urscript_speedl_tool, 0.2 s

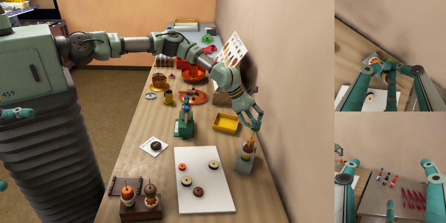R -305 258 276, 98 7 -18, -19 14 -97, 142, tips 0 -82 147, 71 41 147, -71 41 147. L 361 564 709, 55 79 -26, 69 -61 -40, 5, tips 0 13 146, 9 0 143, -9 0 144. Base. Camera 764, -1 57 82, 100 2 0

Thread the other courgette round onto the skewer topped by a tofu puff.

speedl(in_tool([0.000, 0.000, 0.000, 0.00, 0.00, 0.00]), a=5) # right
rq_move(0) # right
set_thumb([0.000, 0.000, 0.000]) # right
set_index([0.000, 0.000, 0.000]) # right
set_middle([0.000, 0.000, 0.000]) # right
speedl(in_tool([-0.002, -0.014, 0.022, 0.00, 0.02, -0.01]), a=5) # left
rq_move(211) # left
set_thumb([0.000, 0.000, 0.000]) # left
set_index([0.007, -0.011, 0.005]) # left
set_middle([-0.007, -0.013, 0.005]) # left
set_base([0.000, 0.000, 0.00])
